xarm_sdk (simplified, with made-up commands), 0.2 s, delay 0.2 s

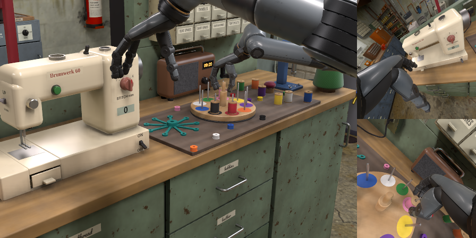R 663 -324 80, 0 -1 -100, 99 -14 1, 37, tips 16 20 123, 26 74 125, 6 74 124, -13 40 66. L 528 356 295, 0 0 -100, -98 -21 0, 96, tips 17 13 122, 29 -106 123, 6 -107 125, -18 -107 121. Camera -10 1158 538, 47 -82 -34, -86 -50 1
right.set_servo_cartesian([662.7, -323.8, 79.7, 179.7, 0.4, 81.9])
right.set_gripper_position(328)
right.move_thumb(16.3, 20.2, 123.3)
right.move_index(26.0, 73.8, 124.6)
right.move_middle(5.6, 73.6, 124.5)
right.move_ring(-13.1, 39.7, 66.2)
left.set_servo_cartesian([528.5, 355.5, 294.9, -179.8, 0.1, -78.0])
left.set_gripper_position(850)
left.move_thumb(16.9, 12.6, 122.0)
left.move_index(29.1, -106.0, 123.5)
left.move_middle(5.6, -106.9, 124.6)
left.move_ring(-18.0, -107.0, 121.0)

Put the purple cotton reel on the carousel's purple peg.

right.set_servo_cartesian([639.1, -374.9, 127.3, 179.6, 0.4, 77.5])
right.set_gripper_position(357)
right.move_thumb(16.3, 18.3, 123.3)
right.move_index(26.0, 74.8, 124.6)
right.move_middle(5.6, 75.6, 124.5)
right.move_ring(-13.3, 39.8, 66.7)
left.set_servo_cartesian([528.8, 355.3, 295.3, -179.8, 0.0, -77.9])
